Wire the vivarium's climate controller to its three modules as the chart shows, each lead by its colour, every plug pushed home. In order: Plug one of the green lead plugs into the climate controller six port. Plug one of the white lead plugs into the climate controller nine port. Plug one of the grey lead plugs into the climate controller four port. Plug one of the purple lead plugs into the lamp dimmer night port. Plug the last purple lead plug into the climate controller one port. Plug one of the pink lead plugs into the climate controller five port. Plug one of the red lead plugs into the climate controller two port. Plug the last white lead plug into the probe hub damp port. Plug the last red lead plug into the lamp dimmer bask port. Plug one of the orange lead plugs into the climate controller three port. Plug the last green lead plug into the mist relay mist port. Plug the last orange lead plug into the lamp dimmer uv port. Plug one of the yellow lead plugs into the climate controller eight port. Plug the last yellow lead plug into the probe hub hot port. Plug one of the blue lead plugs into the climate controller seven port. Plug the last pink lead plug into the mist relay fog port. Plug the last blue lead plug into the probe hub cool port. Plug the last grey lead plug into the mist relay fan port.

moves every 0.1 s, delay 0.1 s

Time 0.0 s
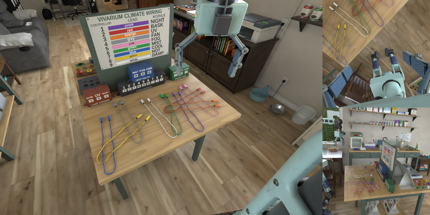C544 R530561348500600500600500497138e534500260

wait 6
Re504500500
hold
hold
hold
hold
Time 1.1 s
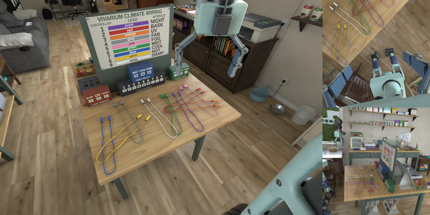C544 R529561348500600500600500497138e535501260

hold
hold
B502499503
B509495512
B519489526
B530483541
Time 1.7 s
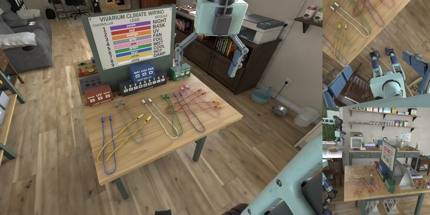C544 R530561348500600501600500497138e534500260

B540479553
B547475562
B552473569
B554472572
B554472572
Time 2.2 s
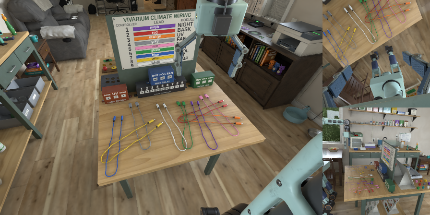C544 R530561348500600501600500497138e533501258

B551474568
B547476563
B540479554
B532483544
B522488530
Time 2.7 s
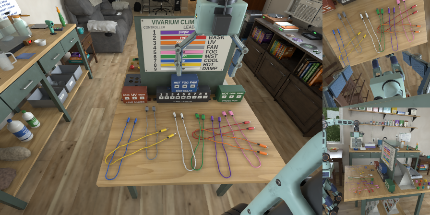C544 R530561348500600500600500497138e533501259

B511494515
hold
hold
hold
hold
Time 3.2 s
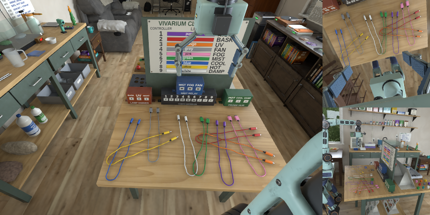C544 R530561348500600500600500497138e535500261

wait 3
R501501501
R502505502499500498500
R504509504498501496500
R505514506498501494500
R508518508498501492500
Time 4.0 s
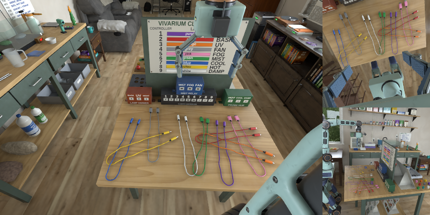C544 R531563349503600499600497496138e534501262

R511522509497501491500
R513526511496501490500e495503521
R515530512495501489500e497504525
R518534512495501489500e499505527
R519538513495500489500e501507529
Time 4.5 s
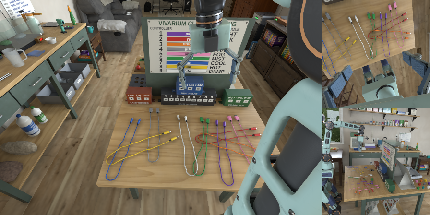C544 R537575354520598492598480495138e531502272

R520541513495499489500e505509531
R521543513495498491500e510510532
R520545512496497493500e515512532
R519546511497496495500e520514530
R517548512498495497500e526516530
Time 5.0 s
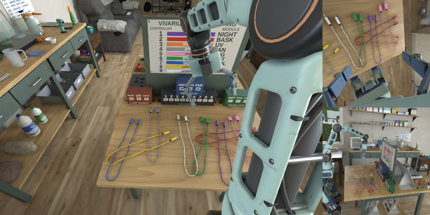C544 R547598361537591483593462500138e535507290

R514547512499494499500e531517527
R511546512501494502500e536518523
R507543512503495505500e540520518
R502538513505496507500e542520513
R498532514507496508500e544521508
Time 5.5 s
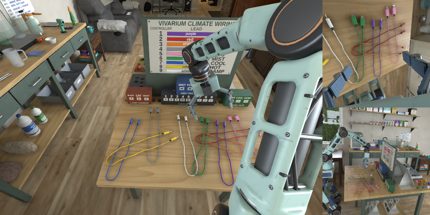C544 R555623368539591486592462509138e552518305

R496526517509496510500e547522502
R495517519511497511500e546522497
R495509520512499512500e544521492
R495502521513500512500e542520489
R497496521513500511500e540520486
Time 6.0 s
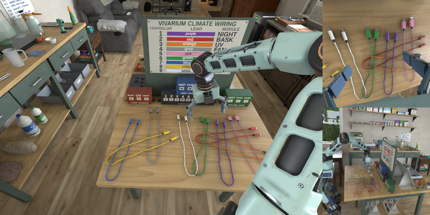C544 R553635377523597503597477509138e576529306

R499490521513501510500e536520484
R502486519513502509500e532518482
R504484517512502508500e528516482
R505484514511502507500e524514483
R506485512510502505500e519512485
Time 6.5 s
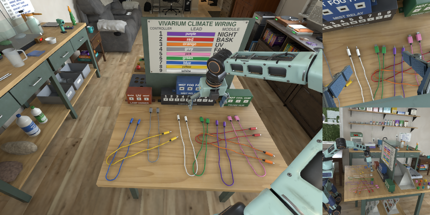C544 R553630388506597526600493503138e595540298

R506487509508501504500e514509488
R504491506505501503500e509506491
R503495504e505504495
R501498502501500500500e502502499
hold
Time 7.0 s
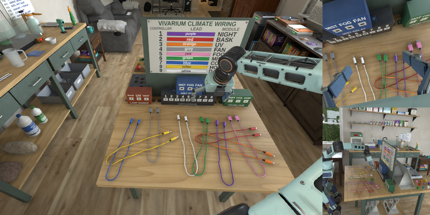C544 R555624392500593537600500500138e601544292

hold
hold
hold
R500509500500500500460
R500518501500500500460
R500522501500499501460
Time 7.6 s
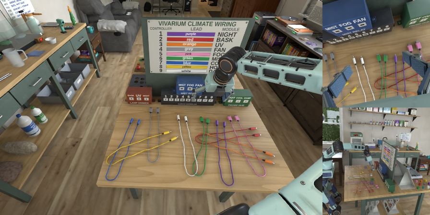C544 R556625392500593537600500501138e602545293

R500521501500499500460e504511505
R501522500500500500460
R500522501500500500460
R500521501501499500460
R500519500501499500460
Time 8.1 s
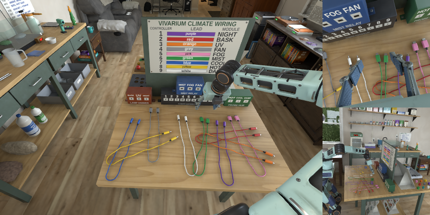C544 R556637393499593537600500501074e603549296

R500515500500500500468
R500511499
R500505500e503505500
hold
hold
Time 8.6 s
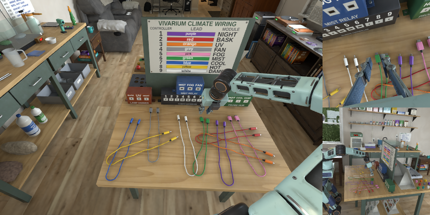C544 R556644393499593537600500502028e604552297

R500500500
R500502501
R499509505
R498516510
R498520511
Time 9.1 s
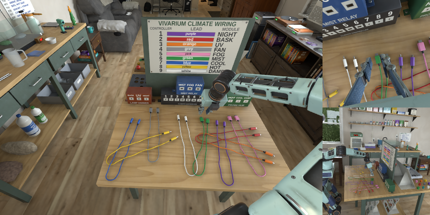C544 R556647394499593537600500502028e604554299

R498522509
R499519505e500512509
R500514501e502510504
R500507500
hold
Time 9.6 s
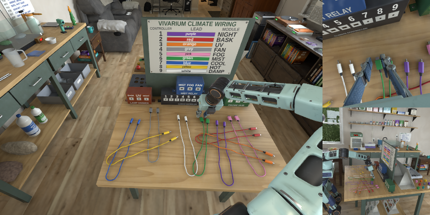C544 R555657398499593537600500502028e603560304

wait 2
R500501500
R500503500
R500505500
R500506500
R500506500
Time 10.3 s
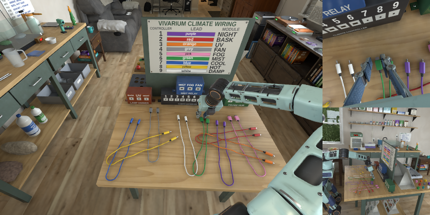C544 R555658398499593537600500502028e603561305

R500506500
R500506500
R500506500
R500500500
hold
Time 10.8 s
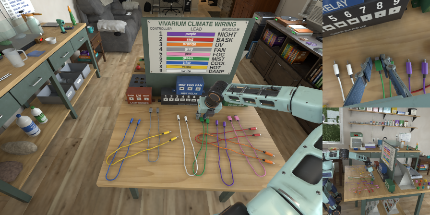C544 R555660398500593538600500502028e603562306

hold
hold
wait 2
R500500499
R500500497
R500500495
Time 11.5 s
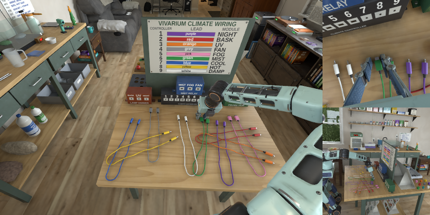C544 R555660398499593537600500502028e603561305

R500500494
R500500494
R500500494
R500500494
R500500495
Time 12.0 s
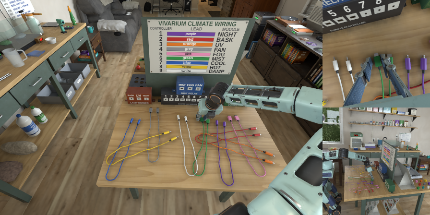C544 R555660395499593538600500502028e604560303

R500500496
R500501498
R500502499
hold
R500502500500501500472
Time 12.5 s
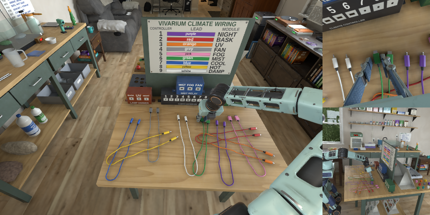C544 R555660393499593538600500502028e604559302

hold
hold
hold
R499501500
hold
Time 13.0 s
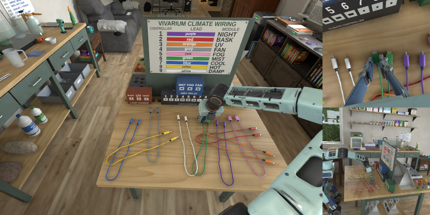C544 R555660393500593538600500501017e604559302

hold
hold
hold
hold
R499491500
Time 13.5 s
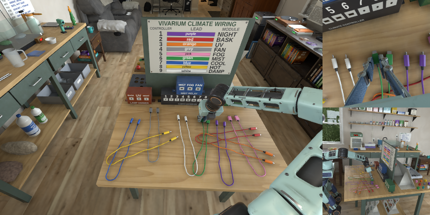C544 R555660393500593538600500501017e604559302

R501480498499501500500e501491493
R512474490499507500500
R524475481500515500500
R531480473500523500500
R534487469500529500500e499477474
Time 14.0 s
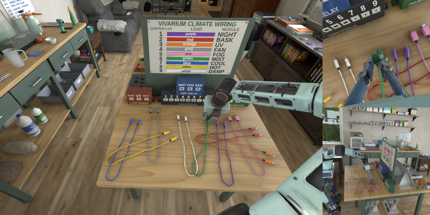C544 R562650387505593537599500485017e604552296

R533492468499532500500e497481480
R529494469499531500500e495482485
R525496470499531500500e493483490
R522498469499532499500e492485493
R519499466499533499500e492486494
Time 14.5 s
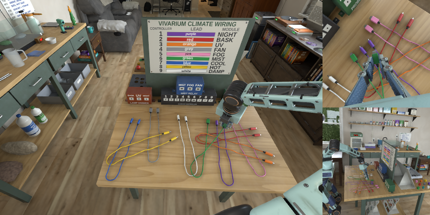C544 R578646370525593528574501433017e603541285

R515500465499532500500e492488495
R512502463499532500500e493489496
R510504461499532500500e494491496
R507505459499532500500e495492495
R504506456499531500500e495492494
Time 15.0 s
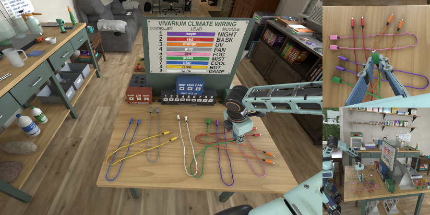C544 R585646350536593509523500403017e599534281

R501508457499528500500e496493494
R498510459499523500500e498496494
R497512466499515500500e501499495
R497515473499509500500e503502498
R498517484500505500500e505507504
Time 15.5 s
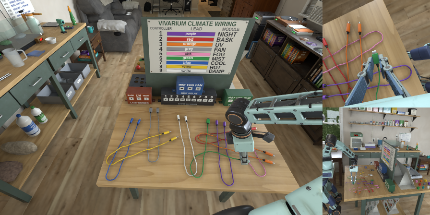C544 R585652329537593493481500402017e598531277

R498518494
R499515499
R500510500
R500504501
hold
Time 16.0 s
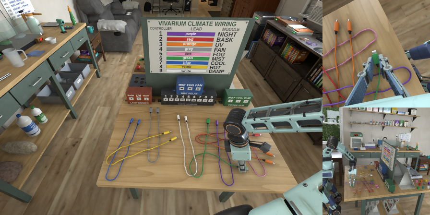C544 R585659326537593492479500402017e600535281

R500500500
hold
R500500500500500500511
hold
hold
hold
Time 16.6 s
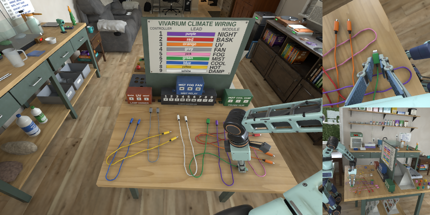C544 R585660326537593492479500402024e600535281

R500498499
R500488500
R499477502500499500500e492485486
R497468511500492500500e489482484
R493466522500484500500e489484488
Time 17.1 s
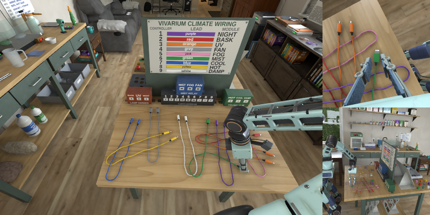C544 R585654326537593492479500402028e598532278

R488475535499477500500e494494502
R485488544499471500500e500504513
R485495547500468500500e503509516
R485496544501468500500e505510512
R486497542501467501500e507511509
